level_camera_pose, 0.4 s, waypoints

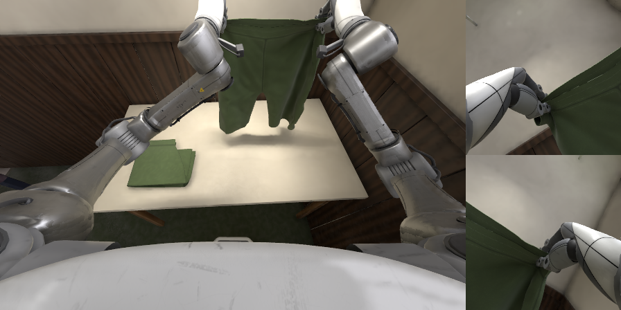R 266 211 616, -6 58 82, -4 -82 57, 0, tips 17 42 135, 26 54 136, 7 54 136, -11 52 131. L -34 210 619, 7 58 81, -5 82 -57, 0, tips 17 -41 135, 25 -53 135, 9 -55 137, -11 -52 132. Base. Camera 762, 0 84 54, 100 0 0
R566553404494558582496418557000t500500500i500500500m500500500r500500500 L491552405507558581495582443000t500500500i500500500m500500500r500500500 B500500500

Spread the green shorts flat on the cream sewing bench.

R567527396494557582496418557000t506541478i493476488m499487493r500501500 L492527397508558581495582443000t505460480i493522489m496515492
